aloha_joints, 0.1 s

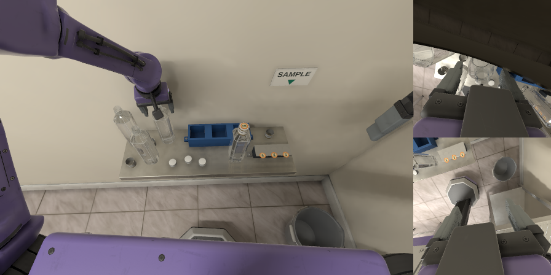R joints 146 89 70 125 7 -164 115, 333 -364 401, 0 0 -100, 0 -100 0, 94. L joints 144 1 12 106 -16 -35 50, 533 190 197, 20 5 -98, 22 -97 0, 78. Torso joints 784. Base. Head 3 59. Camera 119 3 705, 52 3 -85, 5 -100 0
[2.520, 0.026, 0.202, 1.844, -0.277, -0.614, 0.878, 0.83, 2.551, 1.549, 1.215, 2.175, 0.124, -2.857, 2.015, 1.00, 0.784, 0.000, 0.000, 0.000, 0.051, 1.021]

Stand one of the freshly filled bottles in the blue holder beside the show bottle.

[2.454, -0.007, 0.183, 1.839, -0.303, -0.528, 0.876, 0.83, 2.551, 1.549, 1.214, 2.174, 0.124, -2.857, 2.014, 1.00, 0.784, 0.000, 0.000, 0.000, 0.049, 1.021]
